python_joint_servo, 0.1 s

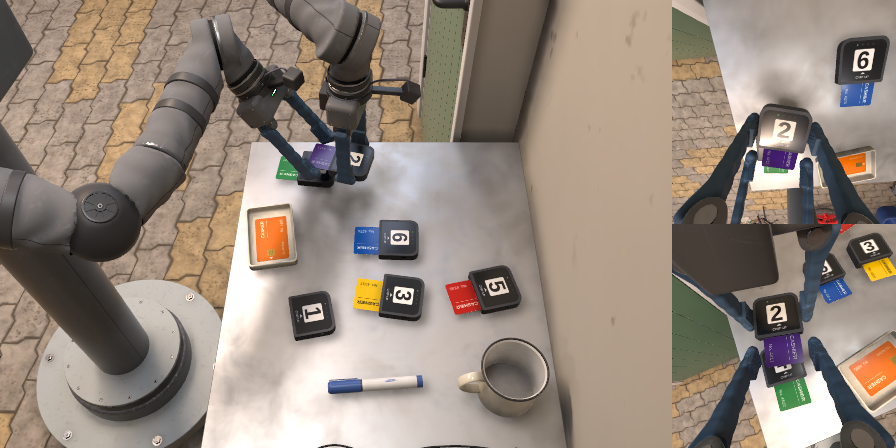R joints 67 -5 -85 83 69 -116 129, 571 132 884, 58 -7 -81, -11 -99 0, 70. L joints 74 21 -74 70 111 -114 77, 633 128 888, 0 -1 -100, -11 -99 1, 68. Camera 778 -561 1702, -15 55 -82, 98 19 -5
right.servo_j([1.167, -0.080, -1.479, 1.454, 1.208, -2.028, 2.243])
right.gripper.move(0.070)
left.servo_j([1.290, 0.375, -1.300, 1.220, 1.932, -1.994, 1.347])
left.gripper.move(0.068)

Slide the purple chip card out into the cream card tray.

right.servo_j([1.166, -0.076, -1.484, 1.462, 1.205, -2.036, 2.250])
right.gripper.move(0.048)
left.gripper.move(0.060)
